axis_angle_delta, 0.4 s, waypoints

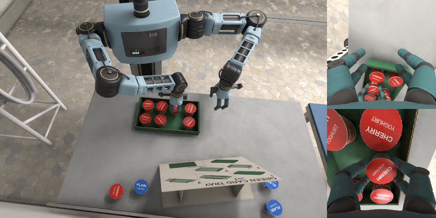R 301 122 907, 0 0 -100, -97 25 0, 38, tips 19 -27 131, 19 27 131, -19 28 131, -19 -28 131. L 340 330 976, -1 -1 -100, 100 0 -1, 63, tips 19 40 131, 19 -40 131, -19 -40 131, -19 39 131. Base. Camera 799 -27 1799, -48 8 -87, 16 99 1

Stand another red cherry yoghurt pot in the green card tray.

right position: 0.0 -0.1 -0.4; rotation: 0.63 -0.01 -0.78 0.8; gripper: 5.5; thumb: 0.0 -1.0 0.0; index: 0.0 1.2 0.0; middle: 0.0 1.1 0.0; ring: 0.0 -1.1 0.0
left position: 0.0 0.0 0.0; rotation: -0.36 0.13 -0.92 0.8; gripper: 6.4; thumb: 0.0 0.0 0.0; index: 0.0 0.0 0.0; middle: 0.0 0.0 0.0; ring: 0.0 0.0 0.0
base: 0.1 -0.1 0.0
